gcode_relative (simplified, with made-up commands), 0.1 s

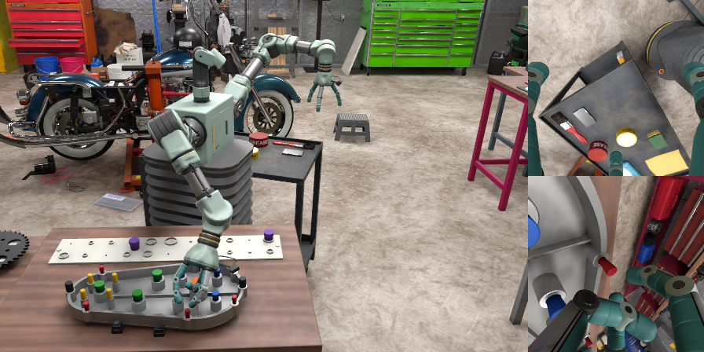R 341 -755 1085, -6 -67 -74, -11 -73 68, 31, tips 0 28 103, 18 11 147, -19 11 148. L 414 435 1299, 0 0 -100, 0 -100 0, 142, tips 0 82 147, 71 -41 147, -71 -41 147. Base. Camera 840 -1623 1909, -29 86 -42, 94 33 1

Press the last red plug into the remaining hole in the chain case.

T1 G91 G1 X-0.1 Y-1.1 Z2.3 A3.6 B-0.6 C-1.0 S31.2
T1 M100 (middle) 0.5 -1.1 -0.6
